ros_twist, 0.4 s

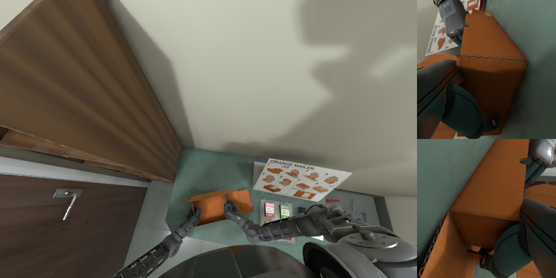R 137 -123 848, 79 -13 -60, 16 99 -1, 0, tips 10 37 123, 17 47 124, 6 45 62, -11 43 55. L 145 94 849, 75 -14 -65, 4 98 -17, 6, tips 17 -35 124, 21 -56 123, 5 -57 124, -12 -59 121. Base. Head -12 69. Camera 215 -11 1809, 35 -7 -93, -21 -98 0

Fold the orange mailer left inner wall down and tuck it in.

right_twist: {linear: {x: 0.000, y: 0.000, z: 0.000}, angular: {x: 0.00, y: 0.00, z: 0.00}}
right_gripper: {position: 0.000}
right_thumb: {thumb_x: 0.000, thumb_y: 0.000, thumb_z: 0.000}
right_index: {index_x: 0.000, index_y: 0.000, index_z: 0.000}
right_middle: {middle_x: 0.000, middle_y: 0.000, middle_z: 0.000}
right_ring: {ring_x: 0.000, ring_y: 0.000, ring_z: 0.000}
left_twist: {linear: {x: 0.000, y: -0.004, z: 0.026}, angular: {x: 0.07, y: 0.00, z: 0.09}}
left_gripper: {position: 0.000}
left_thumb: {thumb_x: 0.000, thumb_y: 0.000, thumb_z: 0.000}
left_index: {index_x: 0.000, index_y: 0.000, index_z: 0.000}
left_middle: {middle_x: 0.000, middle_y: -0.003, middle_z: 0.001}
left_ring: {ring_x: 0.000, ring_y: 0.000, ring_z: 0.000}
cmd_vel: {linear: {x: 0.000, y: 0.000}, angular: {z: 0.000}}
head: {pan: 0.00, tilt: 0.00}
